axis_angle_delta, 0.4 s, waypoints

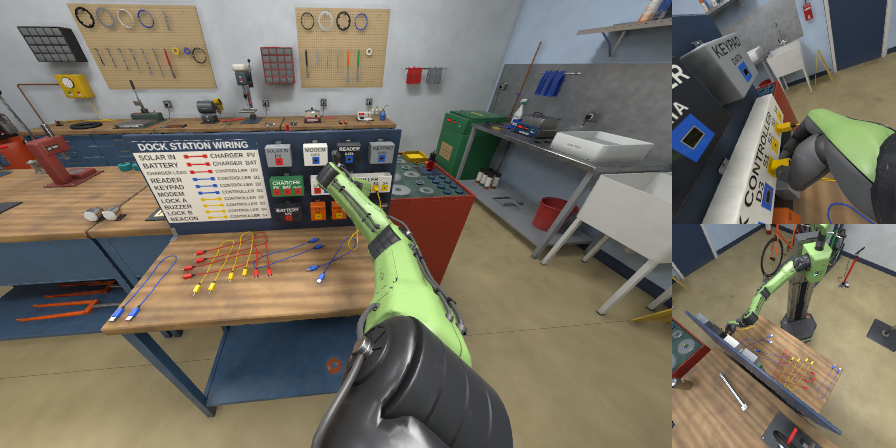R 413 -785 218, 45 -67 -59, -88 -44 -17, 0, tips 13 38 123, 16 59 124, 7 45 63, -10 43 55. Base. Head -60 36. Camera 91 -73 609, 41 -70 -58, -86 -50 0

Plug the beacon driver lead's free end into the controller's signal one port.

position: 0.3 -0.2 0.2; rotation: 0.14 -0.98 0.17 1.1; thumb: 0.7 3.3 -1.7; index: 0.6 -3.2 -1.7; middle: 0.0 0.0 0.0; ring: 0.0 -0.1 0.1
base: 0.0 0.0 0.0
